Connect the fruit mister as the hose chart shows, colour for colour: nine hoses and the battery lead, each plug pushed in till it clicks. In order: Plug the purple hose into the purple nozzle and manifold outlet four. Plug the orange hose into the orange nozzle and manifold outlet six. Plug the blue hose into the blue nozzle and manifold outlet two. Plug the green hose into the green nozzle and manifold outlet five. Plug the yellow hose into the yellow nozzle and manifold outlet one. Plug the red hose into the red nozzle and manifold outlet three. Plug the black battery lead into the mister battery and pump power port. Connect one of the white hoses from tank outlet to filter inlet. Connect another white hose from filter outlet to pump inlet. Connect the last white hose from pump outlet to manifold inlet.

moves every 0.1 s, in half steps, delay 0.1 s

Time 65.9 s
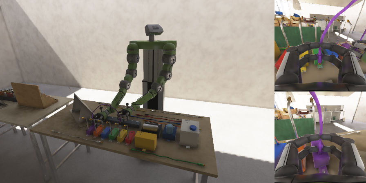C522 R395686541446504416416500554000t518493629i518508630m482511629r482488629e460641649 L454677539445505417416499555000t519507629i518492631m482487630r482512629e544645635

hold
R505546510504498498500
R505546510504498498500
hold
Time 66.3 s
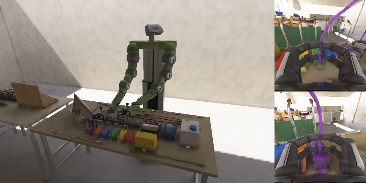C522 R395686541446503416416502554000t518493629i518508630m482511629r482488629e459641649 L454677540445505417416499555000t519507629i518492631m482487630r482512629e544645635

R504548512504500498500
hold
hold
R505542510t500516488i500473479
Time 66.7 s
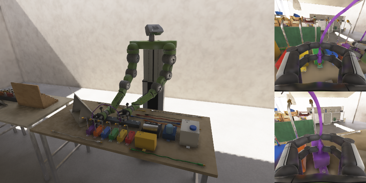C522 R395686541446502416416502554000t518493629i518508630m482511629r482488629e459641648 L454676539445505417416499555000t519507629i518492631m482487630r482512629e544645635

R505536510t500511492i500480486m500481488r500521488
Rt500500498i500495495m500494496r500507496
R507532511t500492501i500507500m500504501r500497501
R510518518t500491502i500509501m500505502r500496502
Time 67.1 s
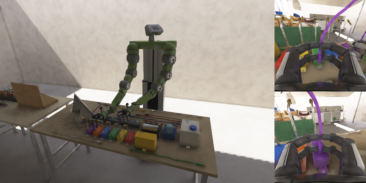C522 R395686542446503416416502554001t518491629i518508630m482512629r482487629e460641649 L454677539445505417416499555000t519507629i518492631m482487630r482512629e544645635

R514486523t500492502i500510502m500506502r500496502
R524456538t500496501i500505501r500497501
R535440550t500499500m500502500r500499500
R547456566t500501500m500499500
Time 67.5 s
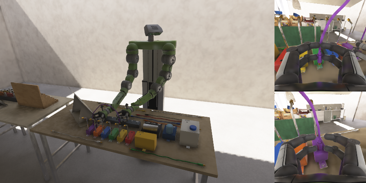C522 R399682548446506416416502554019t518482631i518517631m482518631r482483631e467643662 L453677539445505417416500555000t519507629i518492631m482487630r482512629e545645635

R555478575t500499500i500502500m500501500r500498500 L506498501
R558500578t500496500i500504500m500503500r500496500 L506504487
R565514575m500504500 L510510471
R578534568499502502500 L516512454
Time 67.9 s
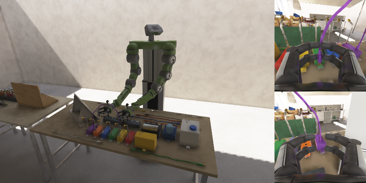C522 R409679562446506416416502554023t518480631i518519631m482519631r482481631e475644675 L454678537445505417416499555000t519507629i518492631m482487630r482512629e544645635

R592546565499506502500 L523510444
R605538559499508502500 L525488443
R616520556501510503500 L528464454
R618496553502512501500 L521432485
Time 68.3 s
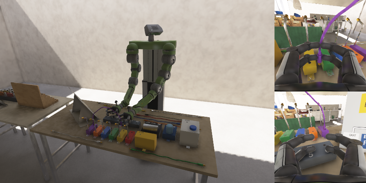C522 R428687575443506418418502557026t518479631i518521631m482521631r482479631e482643688 L458678526445505417416499555000t519507629i518492631m482487630r482512629e543644628

R610480553502512501500 L515410518498502499500
R583458553502512501500 L508402549497504501500
R550442552502510501500 L504412566497506501500
R514436551502510501500e491470553 L500444573496506502500
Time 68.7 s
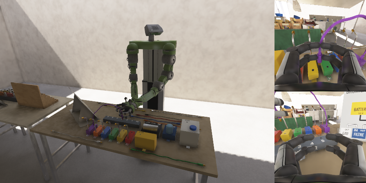C522 R447681586436507423423500564026t518479631i518521631m482521631r482479631e483636698 L461660531444505418418500557000t519507629i518492631m482487630r482511629e549640633

R487438553502508501500e494484564 L498478576e529506545
R474442554501508503500e496504575 L496502575496504502500e528518543
R474446562501508503500e499522586 L491516576e524522538
R478446571e499526593 L487524579496506502500
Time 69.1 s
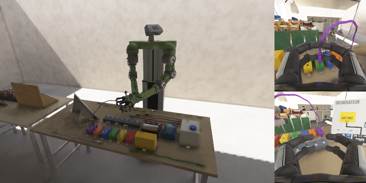C522 R444668599432508427427499568026t518479631i518521631m482521631r482479631e481633716 L460657548441503420420501559000t519507629i518492631m482487630r482511629e556639645

R481446577499506502500e502520593 L483532586
R483446581 L478542594496506502500
R484452577 L471550590
R487460567 L463548569499504502500
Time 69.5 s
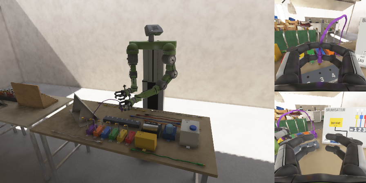C522 R440657615430508429428499570026t518479631i518521631m482521631r482479631e483635735 L455666566438501422422501562000t519507629i518492631m482487630r482511629e559644651

R489470552 L454542533
R493480535 L451532489
R496488518 L453524462
R498494508 L463524457
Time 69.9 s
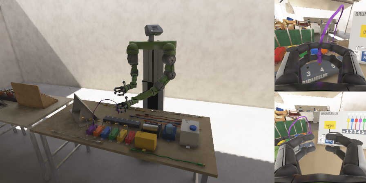C522 R438652623430508429429499570026t518479631i518521631m482521631r482479631e486633743 L445673567437500422422501563000t519507629i518492631m482487630r482511629e549646647

R501498503500500500500 L474528466
L486526477
L494520487
L499510495
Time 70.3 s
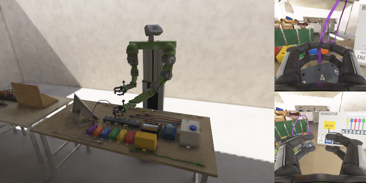C522 R438652623430508429429499570026t518479631i518521631m482521631r482479631e486633744 L441678561437500422422501563000t519507629i518492631m482487630r482511629e542646643

hold
hold
hold
L506496509
L511494513497500501500
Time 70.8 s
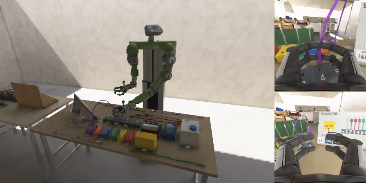C522 R438652623430508429429499570026t518479631i518521631m482521631r482479631e486633744 L441679561437501422422501563000t519507629i518492631m482487630r482511629e542646643

L510496511
hold
hold
hold
